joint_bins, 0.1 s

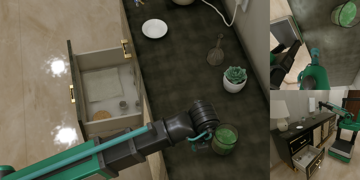R joints 87 109 68 68 0 -109 -86, 85 -581 930, 0 0 -100, 0 -100 0, 40. Torso joints 421. Camera -344 -332 1989, 53 -9 -84, -20 -98 -2

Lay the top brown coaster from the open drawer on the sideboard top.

128 128 128 128 128 128 128 255 122
